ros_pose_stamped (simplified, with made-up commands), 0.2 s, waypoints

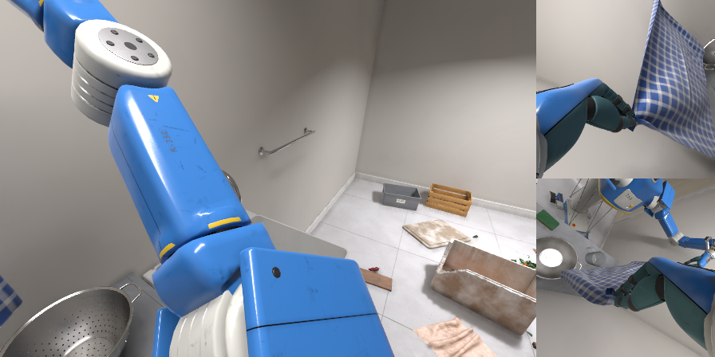R 560 -368 1536, 57 0 -82, -47 82 -33, 0, tips 15 36 126, 22 50 126, 4 51 126. L 542 208 1531, 34 0 -94, -66 71 -24, 0, tips 15 -39 125, 21 -52 126, 5 -52 125. Base. Head -86 25. Camera 61 -92 1545, 7 -90 -42, -100 -7 0
right_pose: {position: {x: 0.5599, y: -0.3682, z: 1.5361}, orientation: {x: -0.288, y: 0.909, z: -0.091, w: 0.287}}
right_gripper: {position: 0.0000}
right_thumb: {thumb_x: 0.0150, thumb_y: 0.0358, thumb_z: 0.1257}
right_index: {index_x: 0.0224, index_y: 0.0498, index_z: 0.1255}
right_middle: {middle_x: 0.0044, middle_y: 0.0514, middle_z: 0.1258}
left_pose: {position: {x: 0.5420, y: 0.2075, z: 1.5312}, orientation: {x: -0.375, y: 0.911, z: -0.064, w: 0.159}}
left_gripper: {position: 0.0000}
left_thumb: {thumb_x: 0.0150, thumb_y: -0.0393, thumb_z: 0.1247}
left_index: {index_x: 0.0207, index_y: -0.0520, index_z: 0.1257}
left_middle: {middle_x: 0.0046, middle_y: -0.0517, middle_z: 0.1250}
base: {forward: 0.0000, left: 0.0000, turn_left: 0.000}
head: {pan: -1.498, tilt: 0.436}

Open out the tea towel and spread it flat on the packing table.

right_pose: {position: {x: 0.5598, y: -0.3683, z: 1.5363}, orientation: {x: -0.288, y: 0.909, z: -0.091, w: 0.287}}
right_thumb: {thumb_x: 0.0174, thumb_y: 0.0609, thumb_z: 0.1165}
right_index: {index_x: 0.0192, index_y: 0.0366, index_z: 0.1202}
right_middle: {middle_x: 0.0048, middle_y: 0.0440, middle_z: 0.1218}
left_pose: {position: {x: 0.5418, y: 0.2080, z: 1.5313}, orientation: {x: -0.376, y: 0.911, z: -0.064, w: 0.159}}
left_thumb: {thumb_x: 0.0171, thumb_y: -0.0585, thumb_z: 0.1171}
left_index: {index_x: 0.0197, index_y: -0.0388, index_z: 0.1198}
left_middle: {middle_x: 0.0049, middle_y: -0.0468, middle_z: 0.1222}
base: {forward: 0.0000, left: -0.0001, turn_left: 0.000}
